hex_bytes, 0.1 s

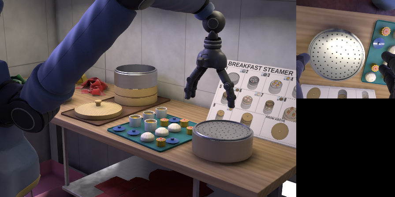R 219 420 1443, -1 100 0, -76 -1 65, 147, tips 0 -86 177, 15 84 179, -15 84 179. Base. Camera 1455, 0 28 96, 100 0 0

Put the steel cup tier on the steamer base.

7859057AC7F67FC7D31318007B27DB8008357E88008357E8800800800
